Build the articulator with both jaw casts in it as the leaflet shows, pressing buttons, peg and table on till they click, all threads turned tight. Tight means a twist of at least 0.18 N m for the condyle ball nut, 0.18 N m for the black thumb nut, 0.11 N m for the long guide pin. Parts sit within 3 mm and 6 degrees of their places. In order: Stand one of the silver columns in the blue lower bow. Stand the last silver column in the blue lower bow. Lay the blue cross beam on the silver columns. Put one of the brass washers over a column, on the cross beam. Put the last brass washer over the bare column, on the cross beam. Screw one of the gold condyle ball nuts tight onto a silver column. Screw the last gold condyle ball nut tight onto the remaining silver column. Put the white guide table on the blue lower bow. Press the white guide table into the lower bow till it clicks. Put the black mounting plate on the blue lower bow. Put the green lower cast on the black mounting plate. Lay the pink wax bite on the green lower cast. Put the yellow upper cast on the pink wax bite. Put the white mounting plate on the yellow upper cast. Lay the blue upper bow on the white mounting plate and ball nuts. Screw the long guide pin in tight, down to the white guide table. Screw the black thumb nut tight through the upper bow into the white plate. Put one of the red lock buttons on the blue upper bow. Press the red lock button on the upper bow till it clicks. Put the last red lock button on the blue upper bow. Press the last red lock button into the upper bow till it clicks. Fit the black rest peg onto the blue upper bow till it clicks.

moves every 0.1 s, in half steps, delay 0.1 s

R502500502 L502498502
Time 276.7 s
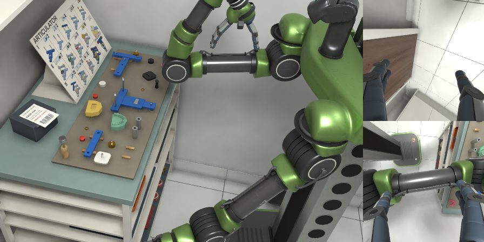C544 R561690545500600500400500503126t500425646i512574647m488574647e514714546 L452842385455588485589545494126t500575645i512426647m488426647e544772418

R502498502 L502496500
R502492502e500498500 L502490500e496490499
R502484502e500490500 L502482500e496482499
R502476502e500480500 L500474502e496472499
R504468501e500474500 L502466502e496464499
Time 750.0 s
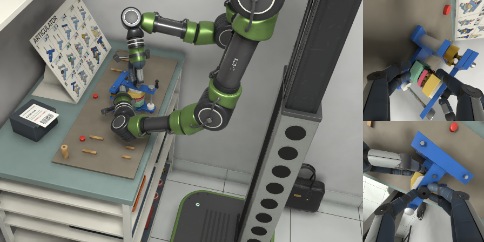C544 R478745556500600500464500593019t500481644i512517646m488517646e558692570 L471761547505558582469423556050t500534645i512467646m488467646e541693466

R502498498500590500500
R502498498500628500500
R502498498500642500500
R502498498500646502500
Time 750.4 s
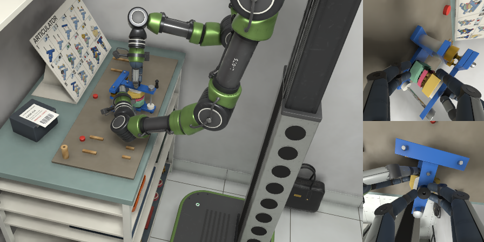C544 R478745556500600501509499600019t500481644i512517646m488517646e564693570 L471761547505557582469423556050t500535645i512467646m488467646e541693466

R500498498498648502500
R500498498498648502500 Lt500499500
R500498498499642504500t500506498i500494498m500495498
R498498498499606504500t500502499i500498499m500498499
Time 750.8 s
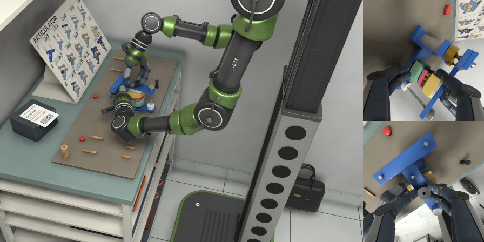C544 R478745556502600501578498562019t500481644i512517646m488517646e576694569 L471761547505557582469423556050t500534645i512467646m488467646e541693466

R498498498499560504500t500499500i500501500m500501500
R500498498500488502500t500498500i500502500m500502500
R502498498500428502500
R502500498500386502500
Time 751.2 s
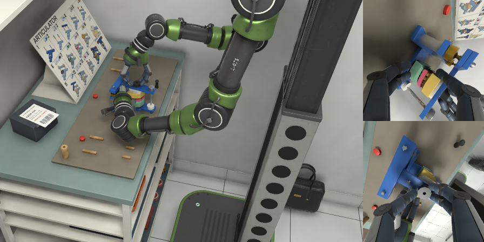C544 R478745556501600500592499539023t500479644i512519646m488519646e580694569 L471761547505557582468423556049t500534645i512467646m488467646e541693466

R502500498500364502500t500501500 Lt500500501
R500498498498356502500i500501500m500501500
R500496498498352500500
R502496500498350500500
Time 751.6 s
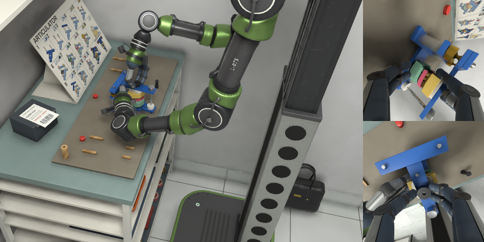C544 R478745556501600502544498590023t500479645i512519646m488520646e573694569 L471761547505557582468423556050t500534646i512467646m488467646e541693466

R502496500498356500500t500498501i500497500m500498500 Lt500499500
R502496500498388500500t500501500i500498500m500498500
Rt500505499i500495499m500495499
R502498500498506498500t500511497i500493498m500493498 Lt500499499
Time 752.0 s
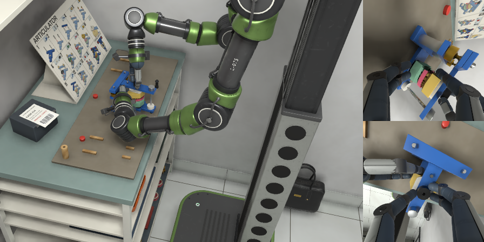C544 R478745556499600501473499596023t500479645i512518646m488519646e561693570 L471761547505558582468423556049t500534646i512467646m488467646e541693466

R502498500500570498500m500493498 Lt500500499
R502498500500616498500i500493498m500491498
R502498500500638500500i500495498
R500498500498646502500t500509497i500494498m500491497
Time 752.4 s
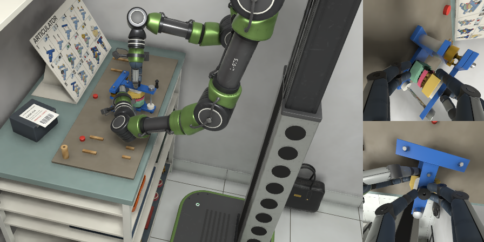C544 R478745556501600501507499600018t500481645i512516646m488518646e564693570 L471761547505557582469423556049t500534645i512467646m488467646e541693466

R500498500498648502500
R500498500498650502500
R500498500498646502500t500507498i500495499m500493498
R500496498499612504500t500503499i500498499m500497499
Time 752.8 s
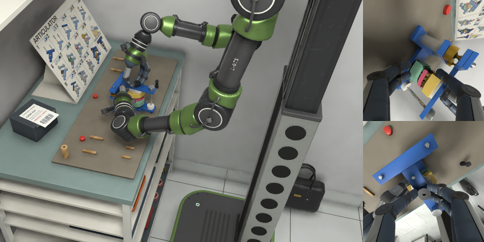C544 R478745557502600501577498564018t500481645i512515646m488518646e575694569 L471761547505557582469423556049t500534645i512467646m488467646e541693466

Rt500499500i500501500m500501500
R499498496501496504500t500498500i500502500m500502500
R502498498500434502500t500498500i500502500m500502500
R502500498500388502500t500498500
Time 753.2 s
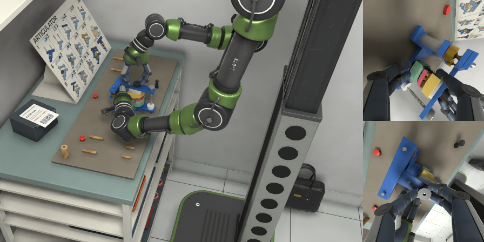C544 R478745556501600500592499538022t500480645i512517646m488520647e580694569 L471761547505557582468423556049t500534645i512467646m488467646e541693466

R502498498500366502500
R502498498498356502500
R502496498498352502500
R502496498498350500500i500501500 Lt500500501
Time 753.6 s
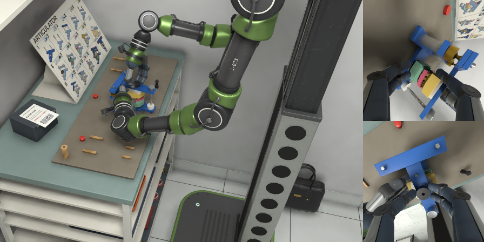C544 R478745556501600502545498589025t500478645i512518646m488521647e573694569 L471761547505558582468423556049t500534645i512467646m488467646e541693466

R502496498498354500500t500499501i500499501m500498500
R502496498498384498500t500501500i500499500
R504496497498428498500t500505499i500497499m500496499
R502498500498500498500t500502500i500499500m500499500
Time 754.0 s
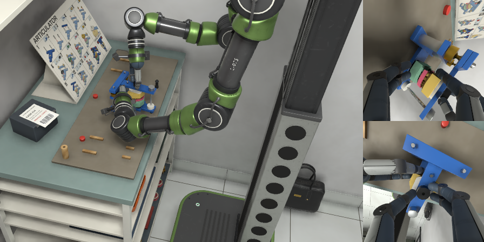C544 R478745556499600501474499597024t500478645i512518646m488520647e561693570 L471761547505558582468423556050t500534646i512467646m488467646e541693466

R502498500500566500500t500501500i500499500m500499500 Lt500500499
R502498502500614500500t500504499i500497500m500496499
R502498500500636500500t500509497i500494498m500493498
R500498500498644500500
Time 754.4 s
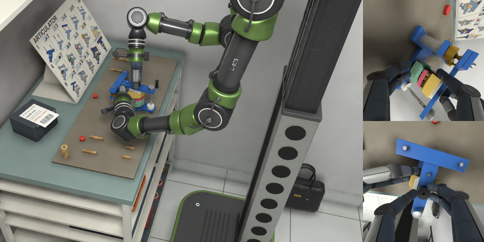C544 R478745556500600501506499600020t500480645i512516646m488518646e564693570 L471761547505557582469423556050t500535645i512467646m488467646e541693466

R498498500498646502500i500495498
R498498500498648502500i500495498m500494498 Lt500499500
R498498500499646504500t500506498m500495499
R498496498499614504500t500503499i500498499m500498499
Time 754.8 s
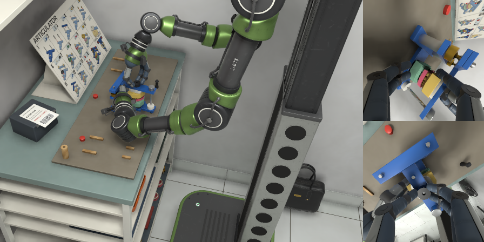C544 R478745557502600501576498565018t500481645i512515646m488517646e575694569 L471761547505558582469423556050t500535645i512467646m488467646e541693466

R498496498499572504500t500499500i500501500m500501500
R500498498498502502500t500498500i500502500m500502500
R502498498500440500500t500497500i500502500
R504498497500392500500t500498500
